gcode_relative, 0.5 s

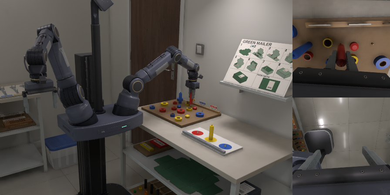R 281 -428 327, 0 0 -100, 0 -100 0, 110. L 15 765 108, 0 0 -100, 100 -9 0, 23. Base. Camera 1526 -768 754, -77 56 -30, 59 81 1

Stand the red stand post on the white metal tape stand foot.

T1 G91 G1 X0.2 Y-0.4 Z-0.2
T2 G91 G1 X79.0 Y-64.4 Z13.2 A0.2 B0.1 C27.3 S17.1
